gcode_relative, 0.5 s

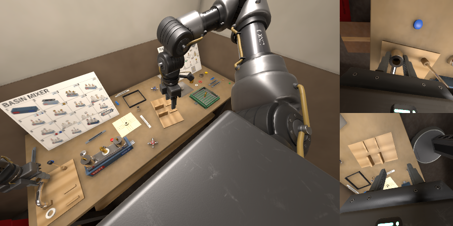R 400 -300 233, 0 0 -100, -96 27 0, 57. L 554 360 32, 0 0 -100, -1 -100 0, 33. Base. Camera 108 -48 642, 47 -40 -79, -65 -76 0

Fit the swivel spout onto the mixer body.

T2 G91 G1 X-11.9 Y-38.2 Z91.4 A0.0 B0.0 C0.0 S23.6
